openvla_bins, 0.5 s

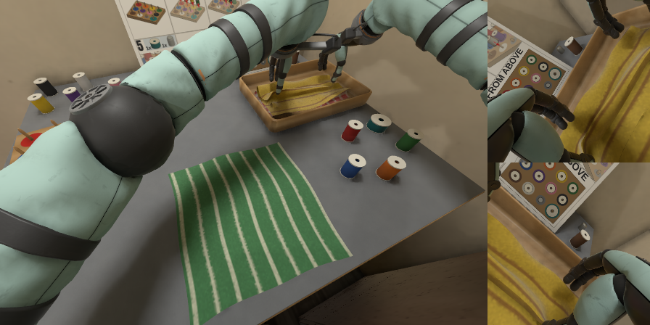R 228 -244 504, 0 60 80, -24 -78 58, 49, tips 13 9 104, 18 70 105, 4 71 105. L 84 -199 471, 0 60 80, 3 80 -60, 44, tips 13 -13 105, 18 -70 105, 3 -69 105. Base. Head 0 28. Camera 315, 0 -60 -80

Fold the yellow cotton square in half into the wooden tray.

127 140 147 127 128 128 160 128 128 128 128 128 128 128 128 128 128 140 147 127 128 129 157 128 130 128 128 129 128 128 128 128 128 128 128 128 128
